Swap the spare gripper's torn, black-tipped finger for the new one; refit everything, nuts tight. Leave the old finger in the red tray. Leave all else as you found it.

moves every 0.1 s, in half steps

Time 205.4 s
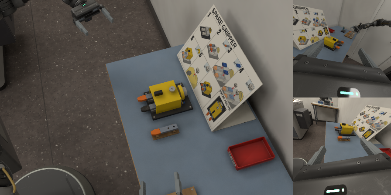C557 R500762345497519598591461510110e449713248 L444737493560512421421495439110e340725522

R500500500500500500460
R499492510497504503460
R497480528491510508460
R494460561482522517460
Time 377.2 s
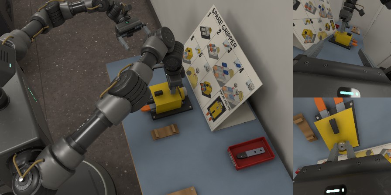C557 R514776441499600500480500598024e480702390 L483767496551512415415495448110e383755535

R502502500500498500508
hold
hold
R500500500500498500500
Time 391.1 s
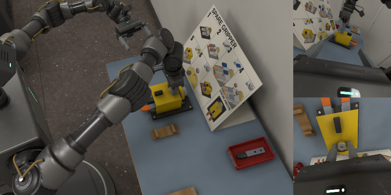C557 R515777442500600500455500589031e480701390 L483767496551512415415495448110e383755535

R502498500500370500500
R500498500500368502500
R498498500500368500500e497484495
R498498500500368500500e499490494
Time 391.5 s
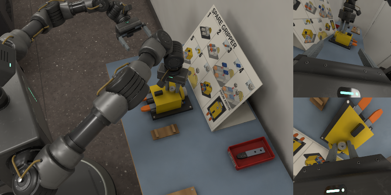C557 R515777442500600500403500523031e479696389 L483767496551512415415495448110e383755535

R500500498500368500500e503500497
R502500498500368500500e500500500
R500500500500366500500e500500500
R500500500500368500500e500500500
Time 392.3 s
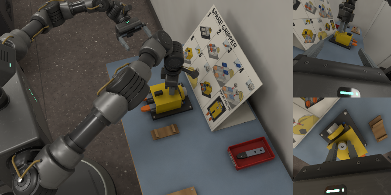C557 R515777442500600500495500400031e479696388 L483767496551512415415495448110e383755535

R500500500500366500500e498496500
R498500500500366500500e500498498
R498498500500368500500e500498498
R500498498500368500500e500500498
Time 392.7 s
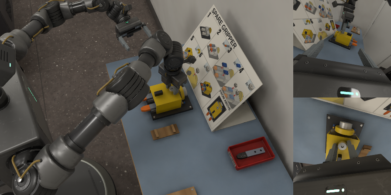C557 R515777442500600500574500433031e479696388 L483767496551512415415495448110e383755535

R502500500500366500500e498498500
R500500500500368500500e500500500
R500498500500368500500e500500500
R500500500500368500500e500500498
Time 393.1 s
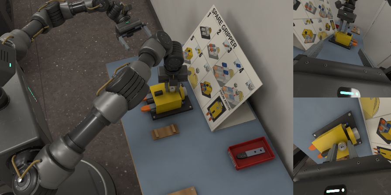C557 R515777442500600500599500514031e479695388 L483767496551512415415495448110e383755535

R500500498500366500500e500500500
R500500500500390500468
R500498500500434500500
hold
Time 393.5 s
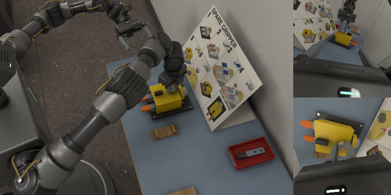C557 R515777442500600500573500569024e478695388 L483767496551512415415495448110e383755535

hold
hold
hold
R500500500500524500500e505514503
R500500500500570500500
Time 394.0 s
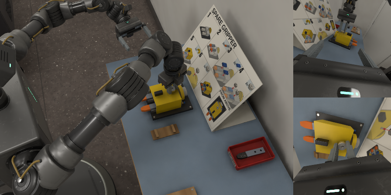C557 R515777442500600500578500563024e479695388 L483767496551512415415495448110e383755535

R500500500500610500500
R500500500500630500500
R500500500500634500500e504516501
R500500500500634500500e500504502
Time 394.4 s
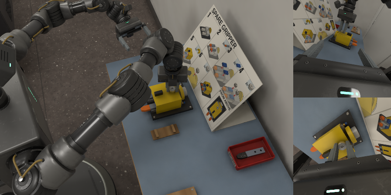C557 R515777442500600500599500484024e480700389 L483767496551512415415495448110e383755535

R500500500500634500500e501500496
R500500500500634500500e501500496
R500500500500634500500e500498498
R500500500500632500500e500498498
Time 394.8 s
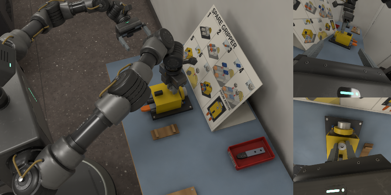C557 R515777442500600500550500414024e480700389 L483767496551512415415495448110e383755535

R500498500500632500500e500500498
R500498500500634500500e500500498
R500498500500632498500e500498500
R500498500500632498500e500498502
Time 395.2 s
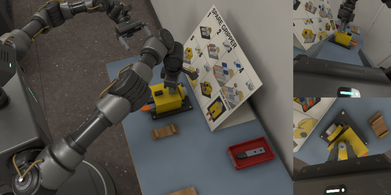C557 R515777441500600500466500406024e480700389 L483767496551512415415495448110e383755535

R500498500500632500500e500502500
R500498500500634500500e500502500
R500498500500632500500e500500500
R500498500500632500500e500498500
